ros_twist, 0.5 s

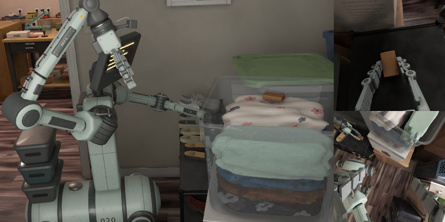R 194 -390 583, 41 0 -91, 0 -100 0, 116. L 548 -1 26, -3 -50 -87, -100 5 0, 40. Camera 167 -1488 898, 11 93 -35, 99 -13 -4

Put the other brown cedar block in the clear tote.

right_twist: {linear: {x: 0.000, y: 0.000, z: 0.000}, angular: {x: 0.00, y: 0.00, z: 0.00}}
right_gripper: {position: 0.116}
left_twist: {linear: {x: 0.001, y: 0.006, z: 0.025}, angular: {x: 0.00, y: 0.00, z: 0.00}}
left_gripper: {position: 0.026}
